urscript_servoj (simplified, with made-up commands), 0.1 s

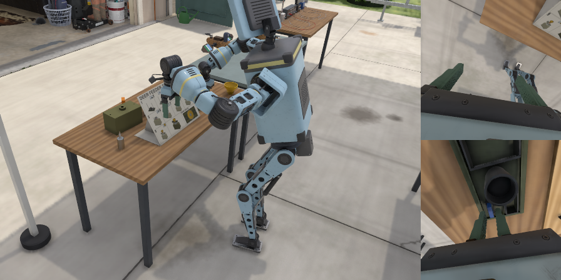R joints 108 43 -121 83 -95 67 -37, 518 -357 57, -3 -20 -98, 99 -16 0, 20. L joints 138 82 -95 107 -79 111 -154, 380 476 383, 0 0 -100, 0 -100 0, 110. Torso joints 464. Base. Camera -215 1706 1134, 26 -79 -55, -94 -35 5
right: servoj([1.8861, 0.7489, -2.1182, 1.4564, -1.6650, 1.1696, -0.6494])
right: rq_move(210)
left: servoj([2.4062, 1.4281, -1.6667, 1.8597, -1.3810, 1.9358, -2.6810])
left: rq_move(0)
set_torso([0.464])
set_base([0.000, 0.000, 0.0000])

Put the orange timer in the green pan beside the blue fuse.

right: servoj([1.9549, 0.7848, -2.1007, 1.5178, -1.6468, 1.2364, -0.6587])
left: servoj([2.4057, 1.4290, -1.6671, 1.8604, -1.3812, 1.9352, -2.6811])
